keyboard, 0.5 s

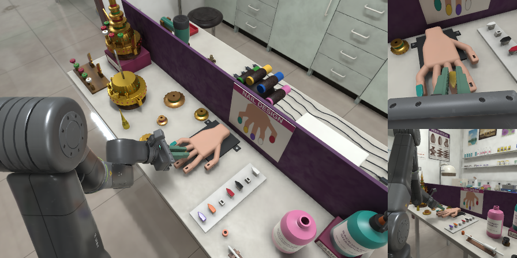R -52 713 435, 75 58 33, 41 -1 -91, 12. Base. Camera 792, -2 80 60, 100 3 0

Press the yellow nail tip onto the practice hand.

> a37 f9 w13 q13 x12
